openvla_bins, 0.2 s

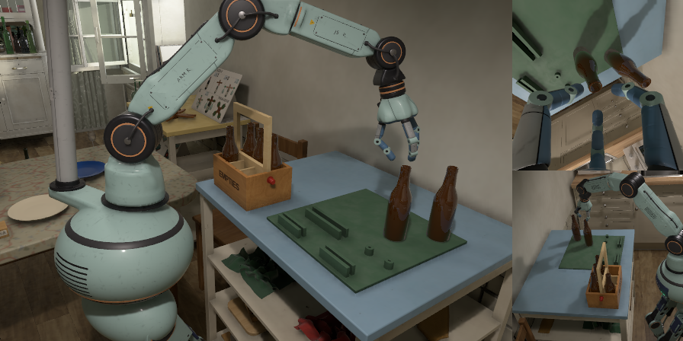R 376 -44 988, 28 93 24, 87 -14 -48, 48, tips 0 -32 147, 28 16 147, -28 16 146. Base. Camera 596, 1 -92 -39

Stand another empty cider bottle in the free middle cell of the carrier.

132 132 128 128 132 130 86 128 128 128 128 128 128 128 128 128 128 128 128
